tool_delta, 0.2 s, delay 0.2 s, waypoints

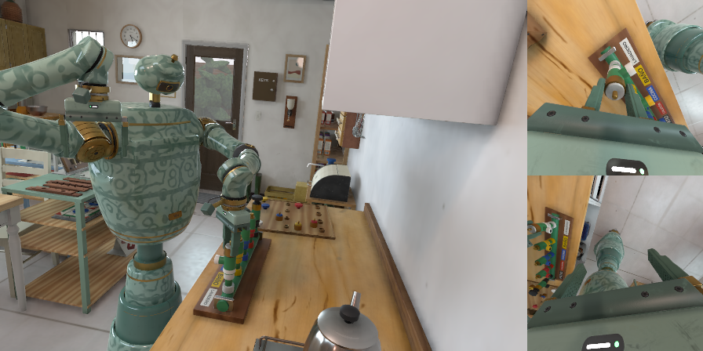R -383 177 758, 0 100 0, -90 0 -43, 110. L -56 432 813, 0 100 0, -54 0 84, 35. Base. Camera 619, 2 26 97, 100 -8 0

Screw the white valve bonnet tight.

R500499500 L499499500500500601495 B500500500
